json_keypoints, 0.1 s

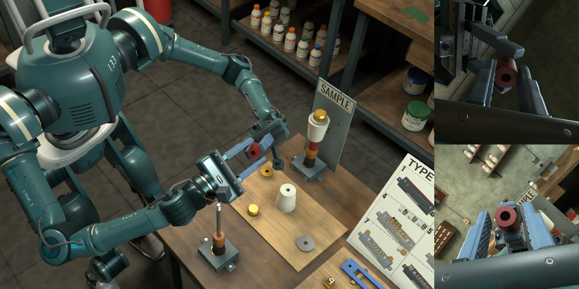R 563 71 359, 21 97 14, 79 -8 -61, 39. L 559 86 348, 29 -81 51, 55 58 61, 26. Base. Camera 930 -503 1168, -41 50 -76, 77 63 0
{"right": {"points": [537.8, -44.7, 341.9, 539.6, 73.8, 377.1, 586.3, 69.0, 340.6]}, "left": {"points": [524.5, 183.6, 287.4, 571.9, 99.6, 362.5, 546.6, 73.0, 334.4]}, "base": [0.0, 0.0, 0.000]}

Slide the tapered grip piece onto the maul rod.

{"right": {"points": [537.6, -44.7, 341.9, 554.9, 72.2, 365.1, 570.9, 70.6, 352.6]}, "left": {"points": [524.5, 183.6, 287.5, 564.8, 92.1, 354.6, 553.8, 80.5, 342.4]}, "base": [0.0, 0.1, 0.000]}
